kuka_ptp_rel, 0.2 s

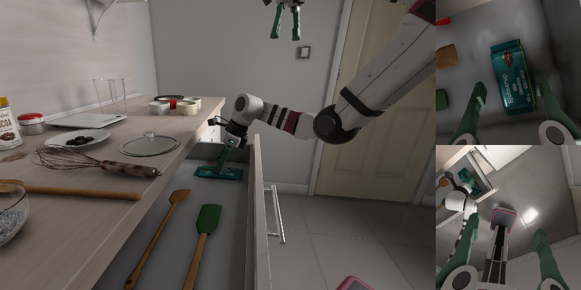R joints 106 1 17 -157 115 -153, 526 45 443, 0 0 -100, 0 -100 0, 100. L joints 26 5 69 -11 -79 -129, 527 317 47, 28 27 -92, 70 -71 0, 88. Torso joints 803. Camera 30 686 356, 75 -55 -37, -59 -81 0

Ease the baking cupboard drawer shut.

R: PTP_REL {A1 0.99, A2 0.03, A3 -2.40, A4 0.04, A5 -1.29, A6 -0.58}
L: PTP_REL {A1 -6.81, A2 -1.08, A3 16.80, A4 -1.68, A5 -8.44, A6 -3.69}
